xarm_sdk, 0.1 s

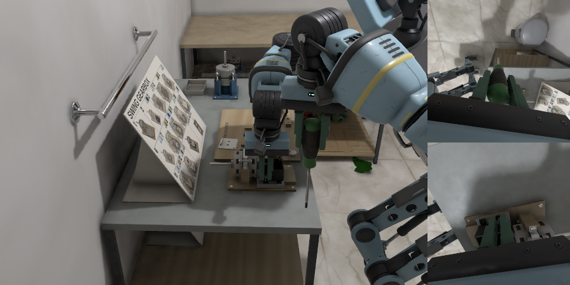R 494 100 53, 0 0 -100, 100 -6 0, 8. L 437 347 301, -1 1 -100, 96 -26 -1, 33. Base. Camera 596 1053 721, 3 -86 -51, -100 -2 -3
right.set_servo_cartesian([494.0, 100.0, 53.1, -180.0, -0.1, 86.6])
right.set_gripper_position(60)
left.set_servo_cartesian([437.5, 347.0, 301.0, -179.3, -0.1, 74.7])
left.set_gripper_position(253)
base.move(0.0, 0.0, 0.0)

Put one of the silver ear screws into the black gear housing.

right.set_servo_cartesian([494.0, 100.0, 48.1, -180.0, -0.1, 86.6])
right.set_gripper_position(2)
left.set_servo_cartesian([437.4, 346.9, 301.2, -179.3, -0.1, 74.7])
left.set_gripper_position(0)
base.move(-0.2, 0.0, 0.0)
